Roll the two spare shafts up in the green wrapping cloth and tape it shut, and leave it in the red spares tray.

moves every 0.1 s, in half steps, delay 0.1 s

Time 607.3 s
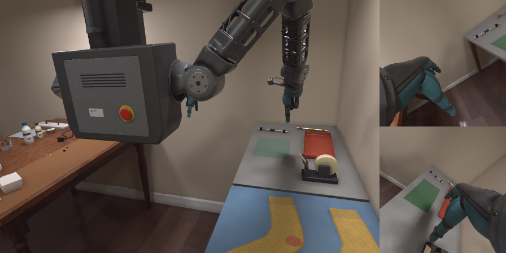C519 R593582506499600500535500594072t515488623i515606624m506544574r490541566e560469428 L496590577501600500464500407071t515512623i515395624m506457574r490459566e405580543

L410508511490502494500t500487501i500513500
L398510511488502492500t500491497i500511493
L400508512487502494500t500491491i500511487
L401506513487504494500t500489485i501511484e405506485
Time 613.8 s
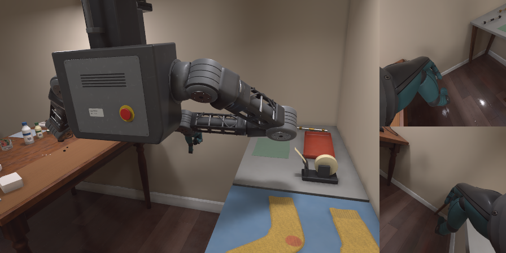C519 R493618522505599517529483594026t516519607i516576607m506543573r490541566e571575460 L434595584515595474458483411015t517474606i517432607m506457574r490460566e348582526

B506500488
B510500479
B515500471
B519501463
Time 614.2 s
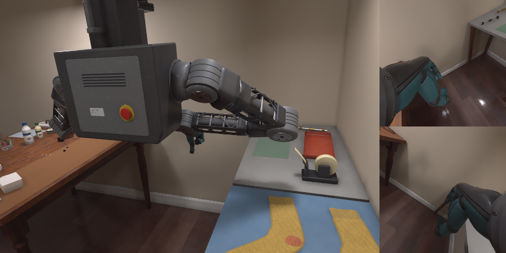C519 R496618523505599516532483593029t516517607i516577608m506544574r490541566e572575458 L439595586514595474455483412015t517474606i517432607m506457574r490460566e351582531

B524502456
B528502448
B532503442
B535506436
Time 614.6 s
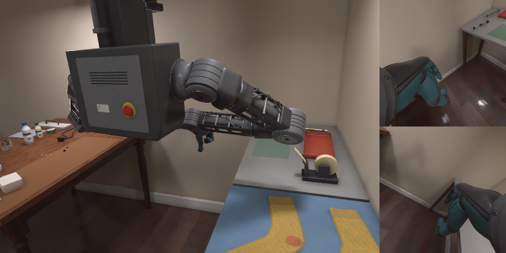C519 R508618525507599516543483589029t516517607i516577608m506544574r490541566e575575451 L459595595511595472445483419015t517474606i517432607m506457574r490460566e365582552

B539508430
B542510425
B544514422
B545517419
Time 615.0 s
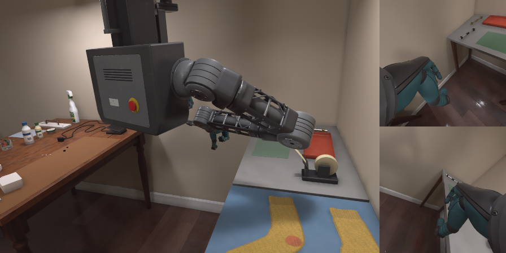C519 R526618527510599514560483578029t516517607i516577608m506544574r490541566e577575441 L492595605505595471429483431015t517474606i517432607m506457574r490460566e392582582

B545520416
B545524415
B544526415
B542529416
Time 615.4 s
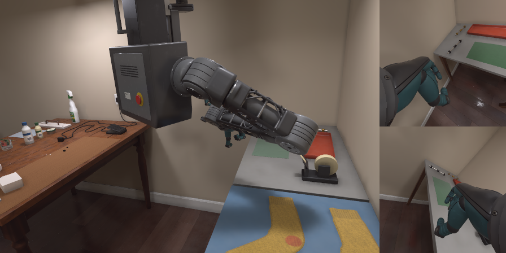C519 R544618528513599511577483561029t516517607i516577608m506544574r490541566e572574432 L530595612498595470415483451015t517474606i517432607m506457574r490460566e427582614

B539531417
B536532419
B532532422
B528532426
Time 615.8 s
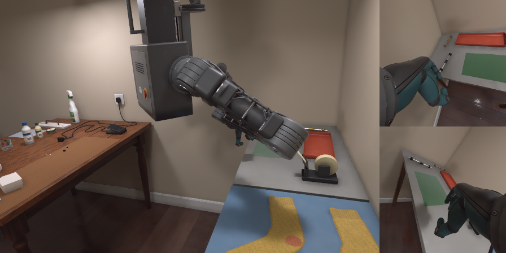C519 R557618527515599507590483541029t516517607i516577608m506544574r490541566e561574427 L564595612490595472405482473015t517474606i517432607m506457574r490460566e464582639

B524531431
B520529436
B516526442
B513523449
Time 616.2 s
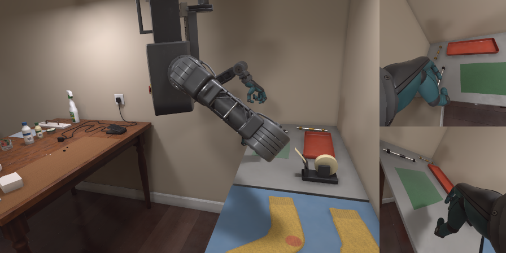C519 R564618525517599504596483521029t516517607i516577608m506544574r490541566e547574426 L588595607485595474402482493015t517474606i517432607m506457574r490460566e496582653

B511520457
B508517464
B505513472
B503509481
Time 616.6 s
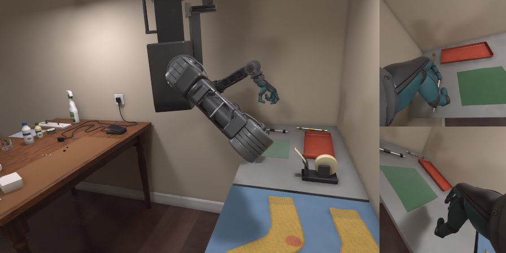C519 R566618522517599502598483508029t516517607i516577608m506544574r490541566e536574427 L601595600482595476402483506015t517474606i517432607m506457574r490460566e516582659

B502505489
hold
hold
hold
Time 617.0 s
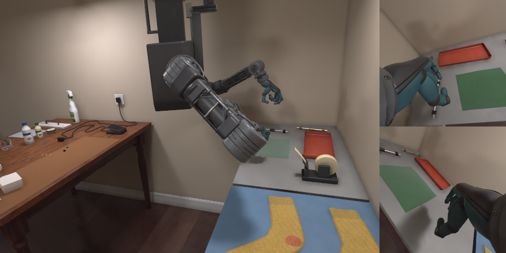C519 R566618521517599501598483504029t516517607i516577608m506544574r490541566e533575428 L604595598481595477402483510015t517474606i517432607m506457574r490460566e521582660

hold
hold
hold
R500510500e500510500 L500510500e500510500
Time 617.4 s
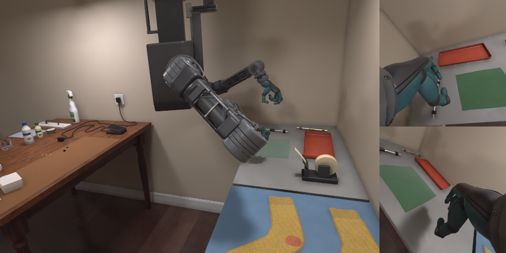C519 R566618521517599501598483504029t516517607i516577608m506544574r490541566e533575428 L604595598481595477402483510015t517474606i517432607m506457574r490460566e521582660

R500524500e500524500 L500524500e500524500
R500534500e500536500 L500536500e500536500
R500532500e500534500 L500532500e500534500
R500520500e500522500 L500520500e500522500
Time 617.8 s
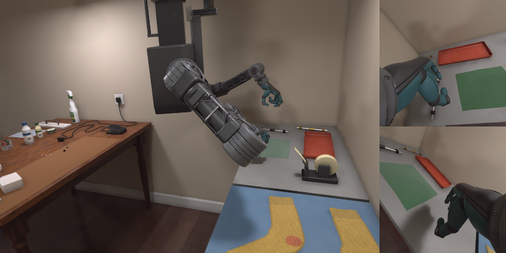C519 R566622521517599501598483504029t516517607i516577608m506544574r490541566e533579428 L604599598481595477402483510015t517474606i517432607m506457574r490460566e521586660

hold
hold
hold
hold
L504514509504484500500t500499500
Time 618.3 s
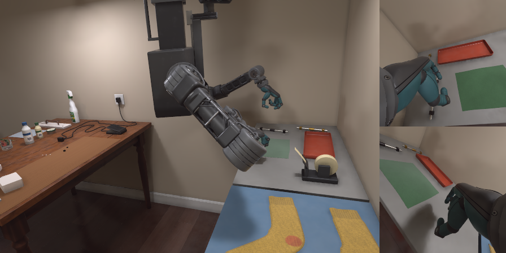C519 R566625521517599501598483504029t516517607i516577608m506544574r490541566e533582428 L604602598481595477402483510015t517474606i517432607m506457574r490460566e521589660

L508526517508470498500
L509530520511464498500
L508530521511462498500
L508530521511462498500
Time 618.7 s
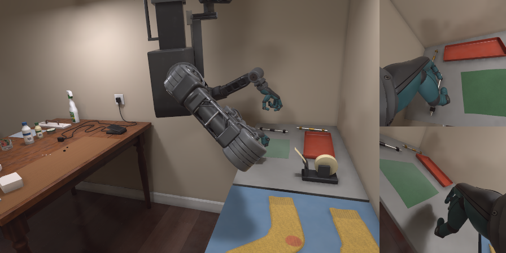C519 R566625521517599501598483504029t516517607i516577608m506544574r490541566e533582428 L605606601485597479402483492015t517474606i517432607m506457574r490460566e520590659

L509530520511464498500
L509532520511464498500
L509532520511462498500
L508532521513462499500
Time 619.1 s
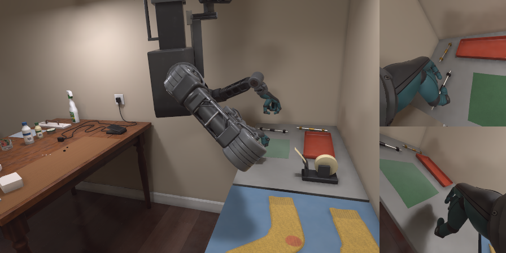C519 R566625521517599501598483504029t516517607i516577608m506544574r490541566e533582428 L608613606492598483407486465014t517474606i517432607m506457574r490460566e519592657

L509530523513462499500
L510530521511464498500
L510530518511464498500
L509532520510462499500
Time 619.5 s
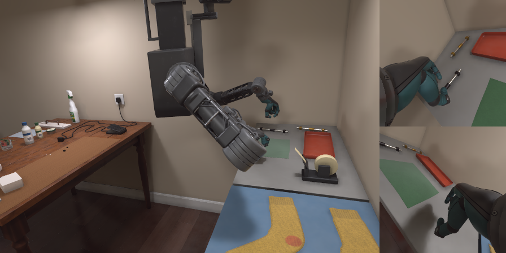C519 R566625521517599501598483504029t516517607i516577608m506544574r490541566e533582428 L609618610496599489419490442014t517474606i517432607m506457574r490460566e520595653

L510532521510462499500
L510530518511464498500
L508528517513466499500
L505530510507478500500
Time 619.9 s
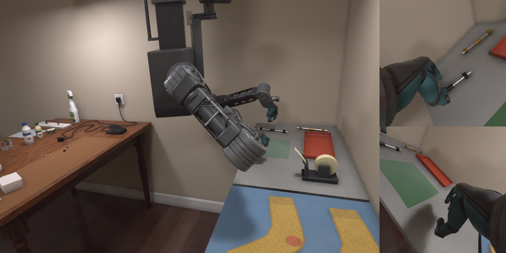C519 R566625521517599501598483504029t516517607i516577608m506544574r490541566e533582428 L612626615500600497440497420014t517474606i517432607m506457574r490460566e523599647

L504528505503492499500
L500518504
L499506502
hold
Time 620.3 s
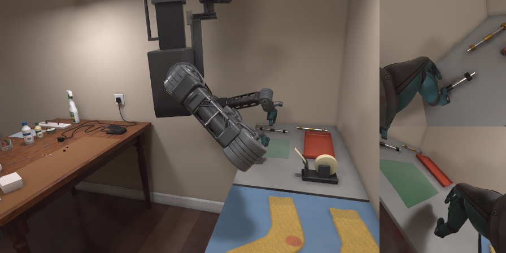C519 R566625521517599501598483504029t516517607i516577608m506544574r490541566e533582428 L612631616500600500448500414014t517474606i517432607m506457574r490460566e524600645

hold
hold
L500528504e494500506
L500552507e488502504
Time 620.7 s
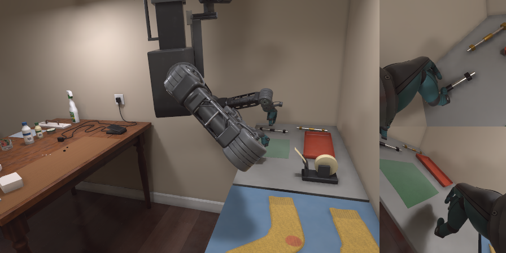C519 R566625521517599501598483504029t516517607i516577608m506544574r490541566e533582428 L612631616500600500448500415014t517474606i517432607m506457574r490460566e524600645

L500556507e488506500
L501544503t500496500i500505500
L500530500
L500516500t500496500i500505500
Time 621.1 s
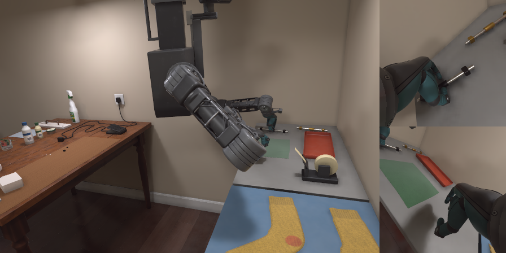C519 R566625521517599501598483504029t516517607i516577608m506544574r490541566e533582428 L613642618500600500448500415013t517473606i517433608m506457574r490460566e522601645

Lt500502500i501504500
Li500504500
Li500504501
Li500504501
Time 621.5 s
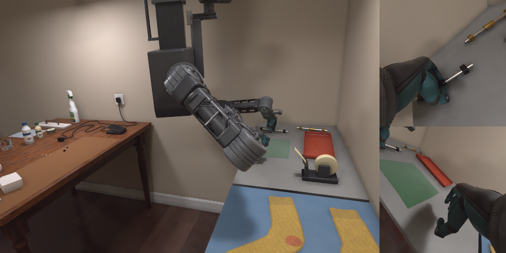C519 R566625521517599501598483504029t516517607i516577608m506544574r490541566e533582428 L613643618500600500448500415009t517471606i518438607m506457574r490460566e521601645

Li500504501
Li500504500
L496508495i500504500
Li500504500
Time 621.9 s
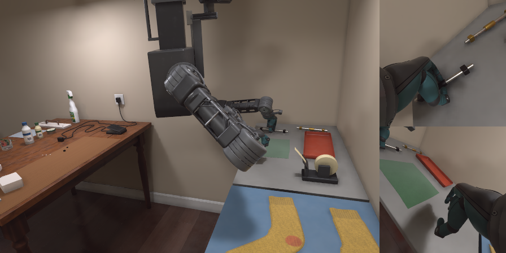C519 R566625521517599501598483504029t516517607i516577608m506544574r490541566e533582428 L613643618501600500448501415008t517473606i518442607m506457574r490460566e521601645

Li500504501
Lt500497499i500502499m500500499
L496504495t501493498i501504497m500500497r500500497
L496488495t501490497i502507496m500500497
R498500499 L496466495t501493497m500500497r500500497
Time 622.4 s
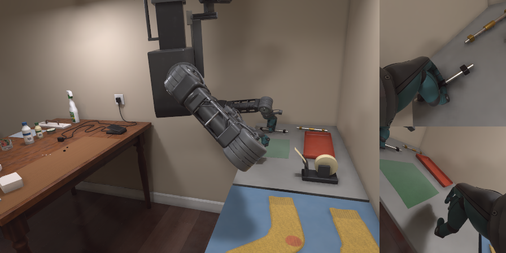C519 R566625522517599501598483504029t516517607i516577608m506544574r490541566e533582428 L613643618501600500448501415006t517472606i519445607m506457574r490460566e521601644

L497442493t500493497i501511495m500500497r500500497
L497432486500504500500m500500497
L495448475500516500500i502511494m500500497r500500497
L489476465500530500500
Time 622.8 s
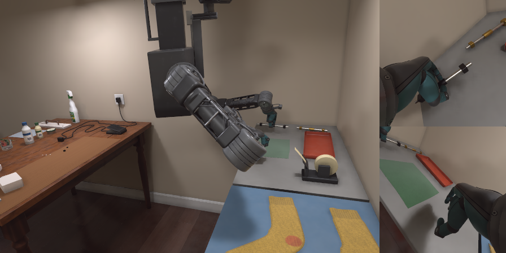C519 R566625521517599501598483504029t516517607i516577608m506544574r490541566e533582428 L612633616500600500447500415003t518468607i518443609m506457569r490460561e523600645

L484496454499538502500m500500497r500499497
L483502449499538502500e493494515
L485504445500538500500m500500497r500499498
L485502445500538500500
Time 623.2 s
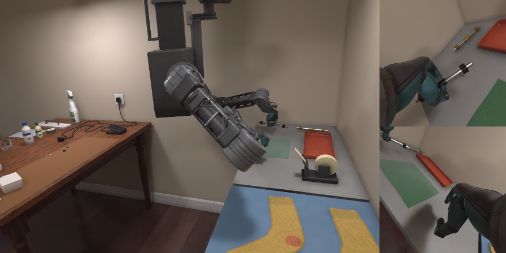C519 R566625521517599501598483504029t516517607i516577608m506544574r490541566e533582428 L610630608500600500430500428003t518468607i518443609m506456566r490459558e522599647

L482504446500538500500
L482504446500538500500m500499499r500499499
L484504447499538502500
L485504445499538502500
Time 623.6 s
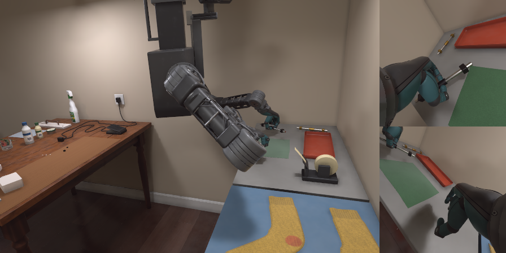C519 R566625521517599501598483504029t516517607i516577608m506544574r490541566e533582428 L606631595500600501412500453003t518468607i518443609m506456563r490458556e520599649

L485504445500538500500
L483504444500538500500
L482504446497538501500
L484504447497538501500e507494504
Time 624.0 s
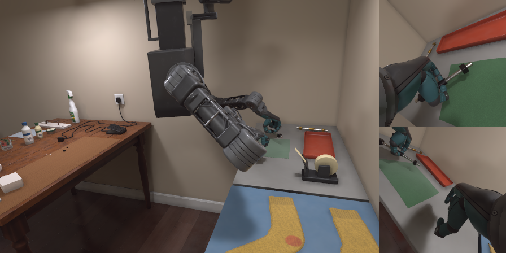C519 R566625521517599501598483504029t516517607i516577608m506544574r490541566e533582428 L603632585500600501403500476003t518468607i518443609m506456563r490457556e521599649

L484504447500538500500e511494502
L485502445500538500500e511496498
L483504444499538502500
L485504445499538502500
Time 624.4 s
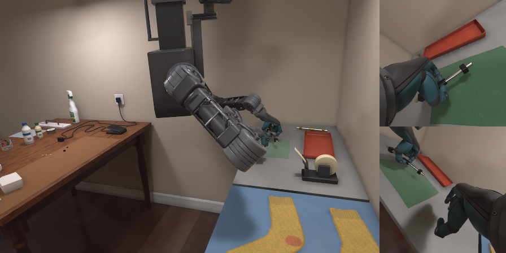C519 R566625521517599501598483504029t516517607i516577608m506544574r490541566e533582428 L599633574500600501400500504003t518468607i518443609m506456563r490457556e522598649

L485506450499538502500
L486508455500534500500
L491514470500520500500
L495518485498508499500
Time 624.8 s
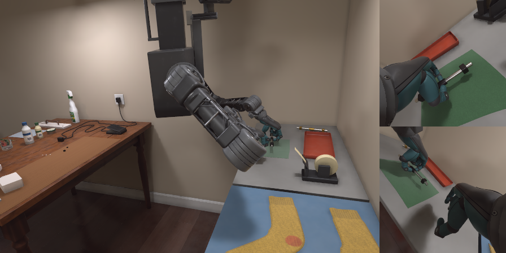C519 R566625521517599501598483504029t516517607i516577608m506544574r490541566e533582428 L595634562499600501406499534003t518468607i518443609m506456563r490457556e525598647

L499514494
hold
hold
L500498500
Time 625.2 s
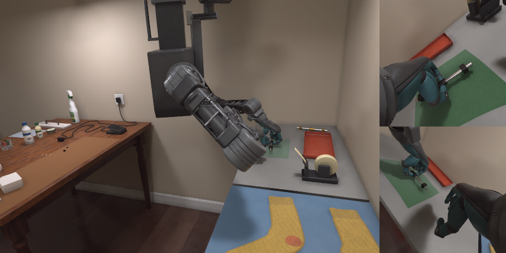C519 R566625521517599501598483504029t516517607i516577608m506544574r490541566e533582428 L595637560500600501407500537003t518468607i518443609m506456563r490457556e524599646

hold
hold
L504512505t499495497i503512493m500499500
L505524508
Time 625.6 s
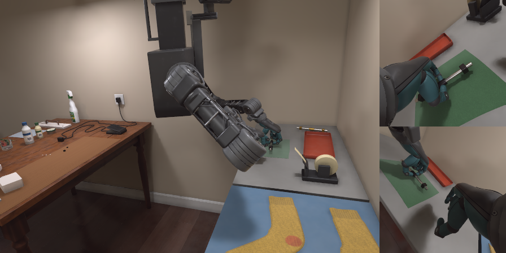C519 R566625521517599501598483504029t516517607i516577608m506544574r490541566e533582428 L595637560500600500407500537004t518468607i519443609m506455563r490457556e524599646

L502524508
L501516503t501496498i494508494
L502510501t502499499i496505496
Lt502501500i501499500
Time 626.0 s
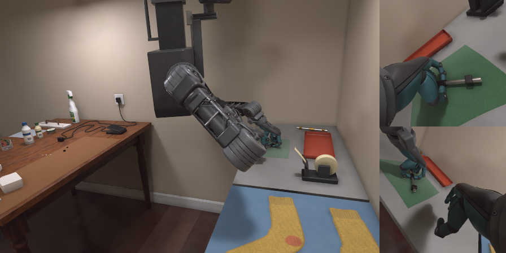C519 R566625521517599501598483504029t516517607i516577608m506544574r490541566e533582428 L595642561500600501407500537003t515467607i525445608m506455563r490457556e523599647

Lt502504501i503497500
L498500499t501506501i502495500
Lt501509499i498487500m500501505r500502504
Lt500508499i494489500m500502507r500503506
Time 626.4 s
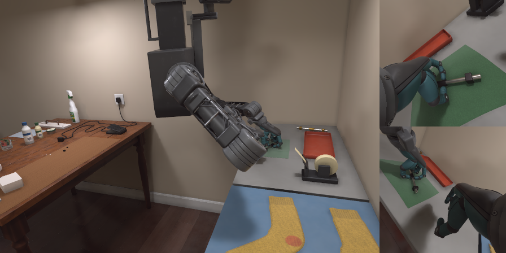C519 R566625521517599501598483504029t516517607i516577608m506544574r490541566e533582428 L595642561500600501407500537010t516472608i527440608m506455563r490457556e523599647

Lt500502499i492495500m500502508r500502506
Lt500497500m500500506r500500506
Li495501500m500500504
Li496501499r500500503
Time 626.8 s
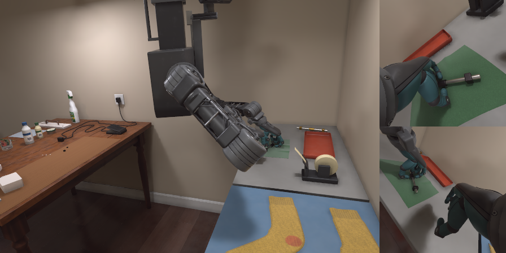C519 R566625521517599501598483504029t516517607i516577608m506544574r490541566e533582428 L595642561500600501407500537017t517476607i519432608m506457572r490460563e523599647

Lm500500501
Li499500500
L500498500i499500500
L503476502i500501500
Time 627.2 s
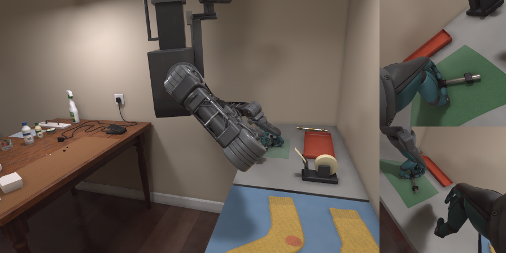C519 R566625521517599501598483504029t516517607i516577608m506544574r490541566e533582428 L595642561500600501407500537014t517474607i517432608m506457574r490460566e523599647

L508448505500498500500i500501500
L526448519497488501500i500500499
L544470531494474498500i500499500
L560490540494464498500e509496496
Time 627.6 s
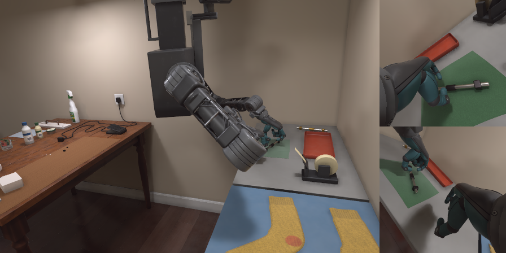C519 R566625521517599501598483504029t516517607i516577608m506544574r490541566e533582428 L599633563500600499405500531014t517474607i517433607m506457574r490460566e525598647

L565496544494462498500
L570496547495462497500
L570496547493462496500
L568498546493462496500
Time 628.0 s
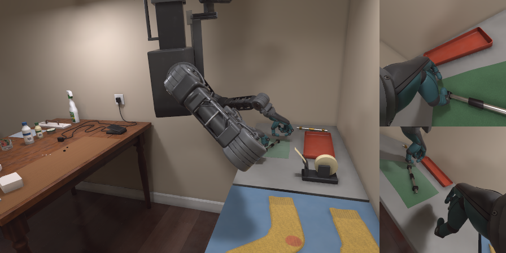C519 R566625521517599501598483504029t516517607i516577608m506544574r490541566e533581428 L613632572502600495400502504015t517474607i517432608m506457574r490460566e527597646

L568498546495462497500
L568498546495462497500
L569498544493462496500
L568498546495462497500
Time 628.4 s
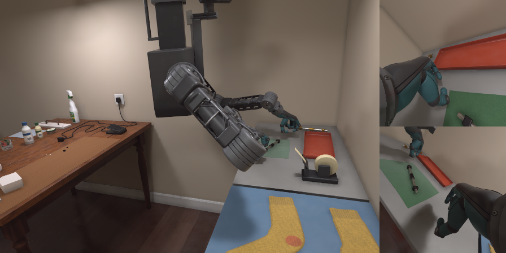C519 R566625521517599501598483504029t516517607i516577608m506544574r490541566e533582428 L626632581506599491402504480015t517474607i517432608m506457574r490460566e531598641

L568498546494462498500
L568496546492462497500e536490473
L568498546493462496500e538486474
L567498548495462497500
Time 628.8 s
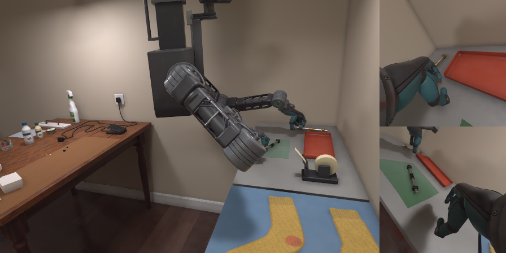C519 R566625521517599501598483504029t516517607i516577608m506544574r490541566e533582428 L642632592510599488413503450015t517474607i517432608m506457574r490460566e537597635

L568498546495462497500
L569498544495462497500
L569498544495464497500
L566498545495464497500
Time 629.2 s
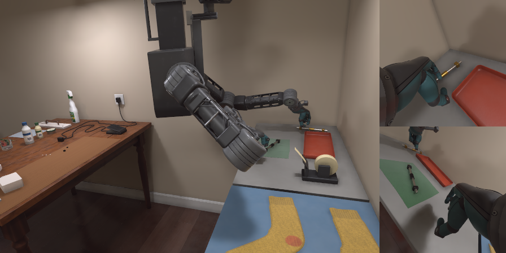C519 R566625521517599501598483504029t516517607i516577608m506544574r490541566e533582428 L657631601515598487430501428015t517474607i517432608m506457574r490460566e546593627

L561500542495464497500
L542508527497474498500
L520518513
L504518505501498498500
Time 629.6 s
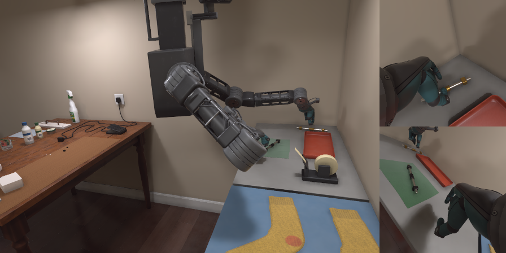C519 R566625521517598501598483504029t516517607i516577608m506544574r490541566e533582428 L668632608519597487447499415015t517474607i517432608m506457574r490460566e556585618

hold
hold
hold
hold
